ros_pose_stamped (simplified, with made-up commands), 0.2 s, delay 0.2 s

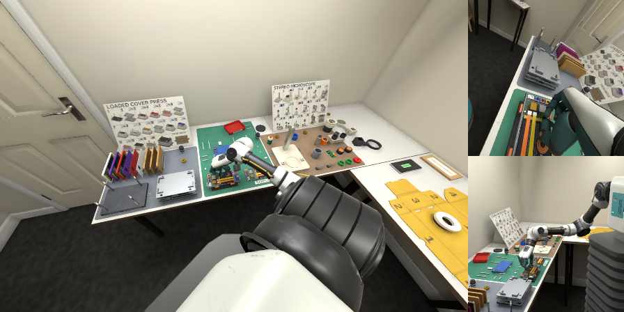R 409 -338 834, -2 8 -100, 78 62 4, 0, tips 18 35 106, 19 54 108, 7 45 65, -10 42 57, -21 41 52. Base. Head -47 49. Camera 49 -62 1504, 45 -48 -76, -73 -69 0
pose: {position: {x: 0.4091, y: -0.3381, z: 0.8342}, orientation: {x: -0.433, y: -0.901, z: -0.033, w: 0.026}}
gripper: {position: 0.0000}
thumb: {thumb_x: 0.0178, thumb_y: 0.0351, thumb_z: 0.1064}
index: {index_x: 0.0192, index_y: 0.0540, index_z: 0.1082}
middle: {middle_x: 0.0065, middle_y: 0.0447, middle_z: 0.0646}
ring: {ring_x: -0.0098, ring_y: 0.0424, ring_z: 0.0572}
little: {little_x: -0.0214, little_y: 0.0409, little_z: 0.0520}
base: {forward: 0.0000, left: 0.0000, turn_left: 0.000}
head: {pan: -0.812, tilt: 0.850}

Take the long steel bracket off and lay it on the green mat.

pose: {position: {x: 0.4399, y: -0.3843, z: 0.8345}, orientation: {x: -0.652, y: -0.757, z: -0.039, w: 0.014}}
gripper: {position: 0.0002}
thumb: {thumb_x: 0.0177, thumb_y: 0.0399, thumb_z: 0.1039}
index: {index_x: 0.0195, index_y: 0.0510, index_z: 0.1062}
middle: {middle_x: 0.0065, middle_y: 0.0448, middle_z: 0.0648}
ring: {ring_x: -0.0098, ring_y: 0.0420, ring_z: 0.0586}
little: {little_x: -0.0209, little_y: 0.0408, little_z: 0.0521}
base: {forward: -0.0001, left: -0.0001, turn_left: 0.000}
